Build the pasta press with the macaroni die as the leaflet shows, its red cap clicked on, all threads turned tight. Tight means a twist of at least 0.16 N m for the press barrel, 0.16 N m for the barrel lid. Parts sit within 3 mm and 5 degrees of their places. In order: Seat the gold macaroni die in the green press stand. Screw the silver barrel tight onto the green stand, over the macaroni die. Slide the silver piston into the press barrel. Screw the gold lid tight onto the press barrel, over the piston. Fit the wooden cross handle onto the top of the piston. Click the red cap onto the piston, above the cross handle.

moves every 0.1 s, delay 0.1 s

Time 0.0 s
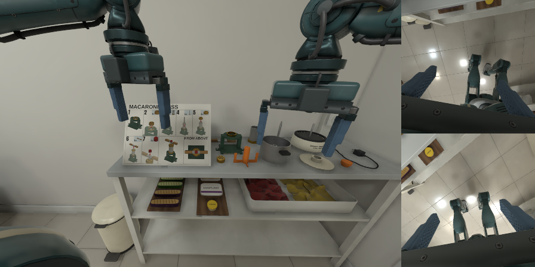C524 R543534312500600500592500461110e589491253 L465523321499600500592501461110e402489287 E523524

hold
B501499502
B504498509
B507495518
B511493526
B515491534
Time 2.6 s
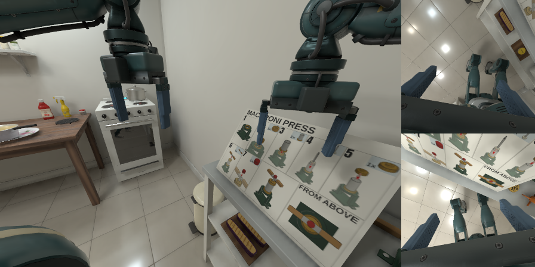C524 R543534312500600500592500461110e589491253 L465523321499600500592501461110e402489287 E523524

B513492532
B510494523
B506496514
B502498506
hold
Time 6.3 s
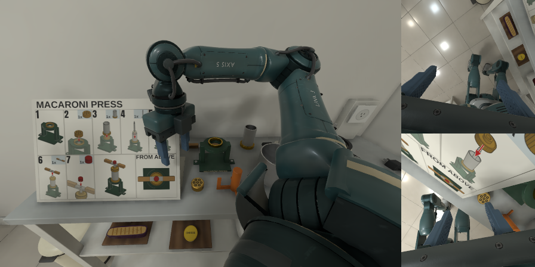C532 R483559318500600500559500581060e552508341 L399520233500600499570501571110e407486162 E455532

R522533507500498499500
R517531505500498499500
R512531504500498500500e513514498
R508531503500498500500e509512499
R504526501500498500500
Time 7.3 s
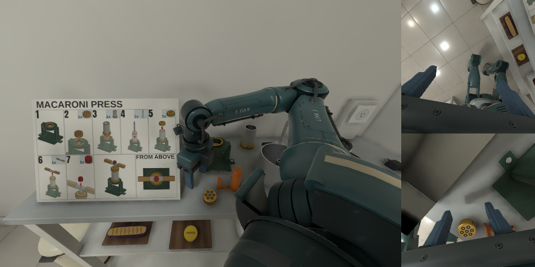C532 R494585321500600500554500584060e566525342 L399520233500600499570501571110e407486162 E455532

R502499497500495498500
R505498493500490497500
R509498489500480495500
R511498486499471492500
R511499486497468490500
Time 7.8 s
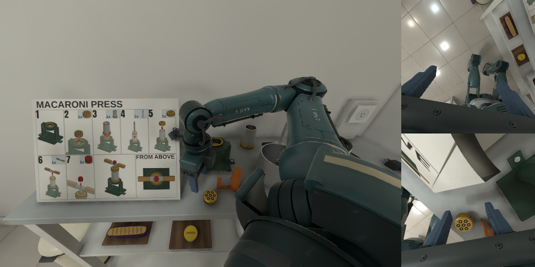C532 R496584319504600500539498592060e565524342 L399520233500600499570501571110e407486162 E455532

R510499487497470491500e486490503
R509500489497480494500
R506501493498490497500
R503501496499496499500
hold
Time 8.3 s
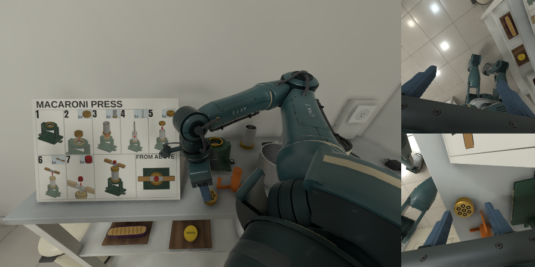C532 R501584312517598501494500600060e560521343 L399520233500600499570501571110e407486162 E455532

R500500500
hold
R500501500500500499500
R503505497501500494500
R506509494501500489500
R507513495500500491500
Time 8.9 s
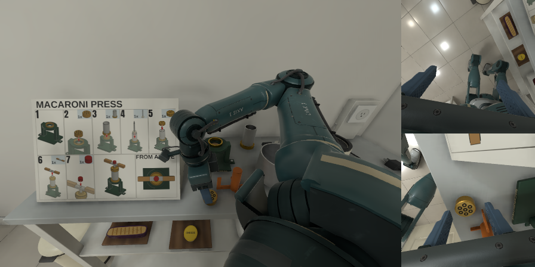C532 R502585311524597502494500600060e557520344 L399520233500600499570501571110e407486162 E455532

R506514498500500496500
R504509499
R501503500
hold
hold
R500500500500500500460
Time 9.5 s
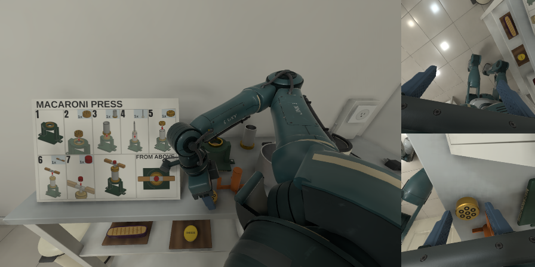C532 R505590310529596502494500600060e552521346 L399520233500600499570501571110e407486162 E455532

R500500500500500500460
R500500500500500500460
R500500500500500500460
R500500500500500500460
R500500500500500500490
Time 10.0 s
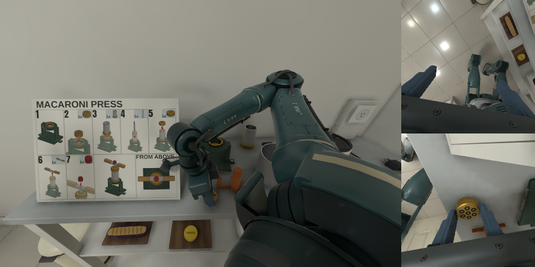C532 R505590310529596502494500600041e552521346 L399520233500600499570501571110e407486162 E455532

R500498500500501500490
R500490499500506501490
R499480499501512502500
R499466499502519503500e516488492
R499454499501525504500e521486488
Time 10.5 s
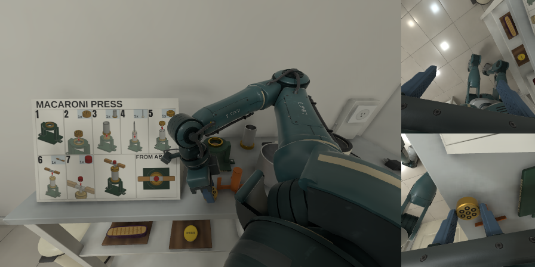C532 R504584310528596499507499600041e555520345 L399520233500600499570501571110e407486162 E455532

R499449501501531504500
R500451507500534503500
R503462524499537502500
R506475541499540500500
R508489553498539499500e521517494
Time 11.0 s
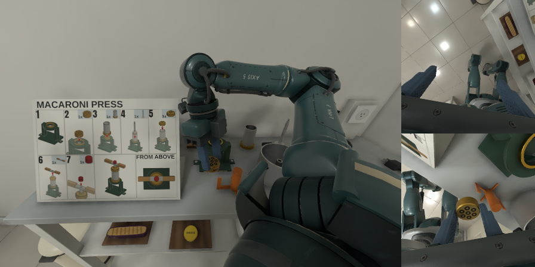C532 R505560317516597485566501575041e568518339 L399520233500600499570501571110e407486162 E455532

R509498558497537499500
R508503554497536497500
R507507547497532496500
R505510533498520497500
R503512519
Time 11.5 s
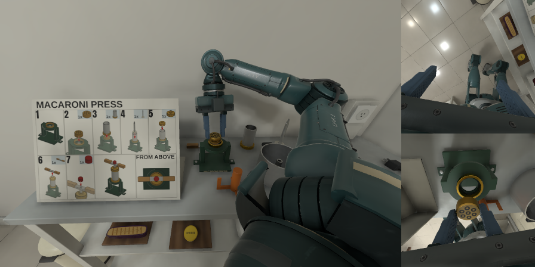C532 R509559345505596471598500518041e575526337 L399520233500600499570501571110e407486162 E455532

R501509509
R500503503
hold
hold
R501501502
R501503504
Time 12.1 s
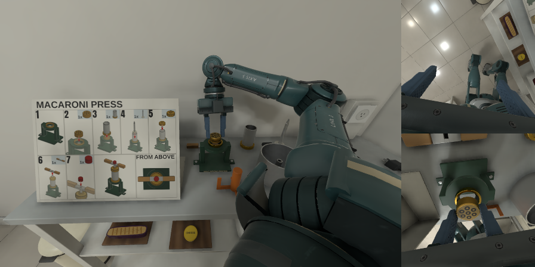C532 R509562348506596471599499517041e575527338 L399520233500600499570501571110e407486162 E455532

R501506503
R500508500
R500508499
R500508501
hold
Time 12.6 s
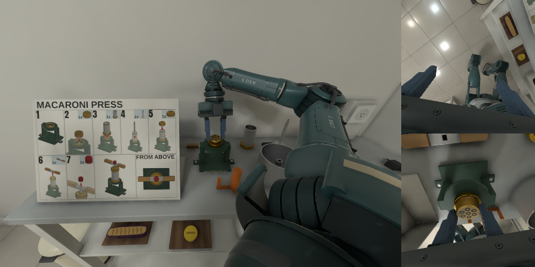C532 R510565349506596471599499517041e575528338 L399520233500600499570501571110e407486162 E455532

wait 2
R500500501
R500497500500500500500
hold
R499497500
hold
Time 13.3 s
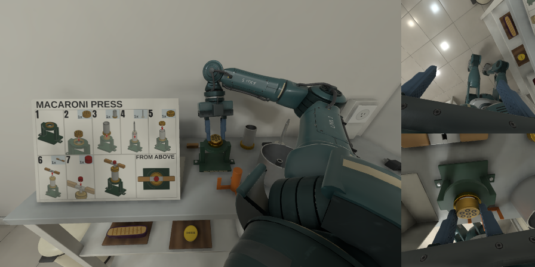C532 R510565349506595470599499517041e575528337 L399520233500600499570501571110e407486162 E455532

hold
R500500500
R500501501499500500500
R500503502498500500500
R500504501498500499500
R500504501499500499500
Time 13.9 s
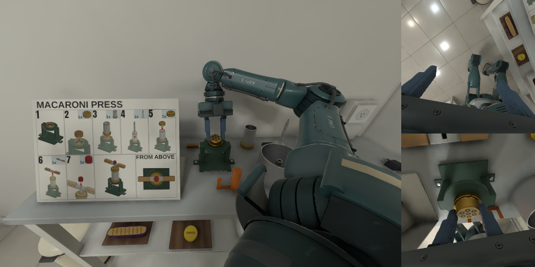C532 R510565349506595468599500517041e575528338 L399520233500600499570501571110e407486162 E455532

hold
R500500501
R500500501501500500500
hold
hold
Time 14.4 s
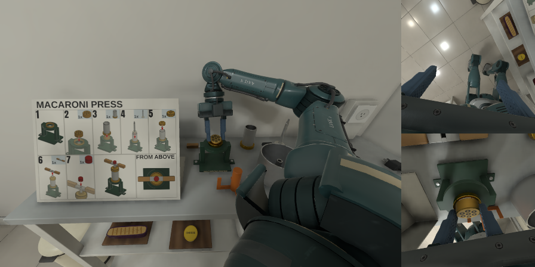C532 R510566349507594468598499517041e575528338 L399520233500600499570501571110e407486162 E455532

hold
hold
R499498501
R500497501
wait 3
R499501500
R499503501499500500500
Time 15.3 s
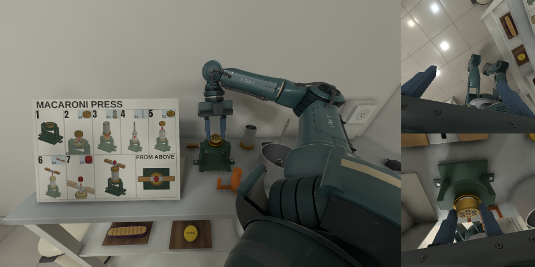C532 R510565349507595469598499517041e574528338 L399520233500600499570501571110e407486162 E455532

R500504502498500500500
R500504502
R500500500501500500500
hold
hold
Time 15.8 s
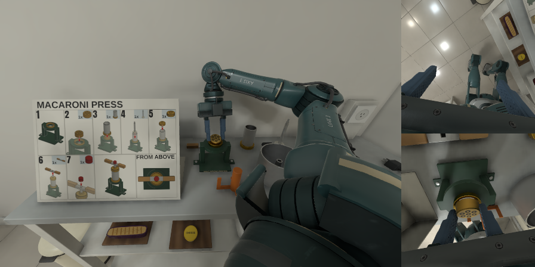C532 R510565349507594467598499517041e574528338 L399520233500600499570501571110e407486162 E455532

hold
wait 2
R500498500
R500497500
hold
hold
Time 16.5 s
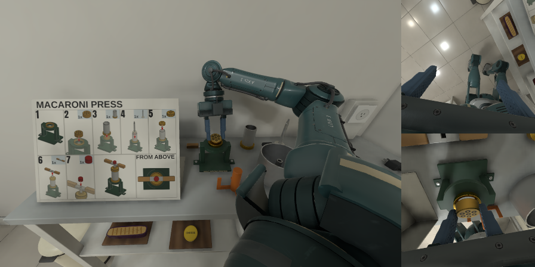C532 R510565349507594468598498517041e574528338 L399520233500600499570501571110e407486162 E455532

hold
R499501501
R499503501499500501500
R500504502
R500505502499500501500
R500499500501500500500
R500499500501500500500
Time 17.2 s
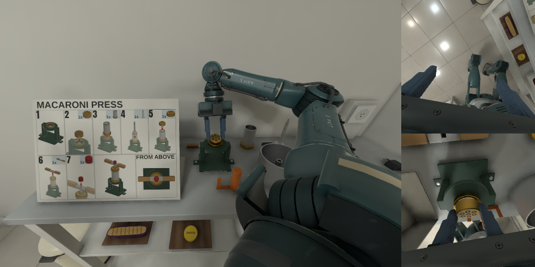C532 R510565349507594466598499518041e574528339 L399520233500600499570501571110e407486162 E455532

hold
hold
hold
hold
R500494500500501500500
R500489500500503500500
